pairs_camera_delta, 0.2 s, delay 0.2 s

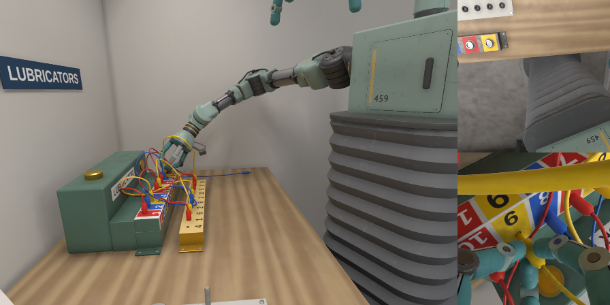R -231 49 957, -53 80 -27, -50 -55 -67, 11, tips 0 -17 146, 13 0 144, -11 1 143. L 131 -248 445, 3 97 23, -48 -19 86, 142, tips 0 82 147, 71 -41 147, -71 -41 147. Base. Camera 384, -3 -97 -23

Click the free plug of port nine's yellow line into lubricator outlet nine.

R: position x=+0 y=+2 z=+0 grip=-11 thumb thumb_x=+0 thumb_y=+3 thumb_z=-1 index index_x=-19 index_y=-3 index_z=-10 middle middle_x=+18 middle_y=-4 middle_z=-10 | base forward=+0 left=+0 turn_left=+0.0
